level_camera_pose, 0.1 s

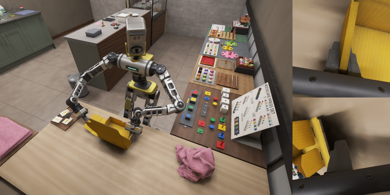R -429 906 663, 57 70 -44, -65 70 28, 0. L -105 907 519, -24 81 -53, -91 0 41, 9. Base. Camera 1780, 0 69 72, 100 0 0
R393726416557570456435570528000 L474727380476581447409500541009 B500500500

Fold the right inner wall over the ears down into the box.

R393727415557570456435570528000 L474732380475579444409501541008
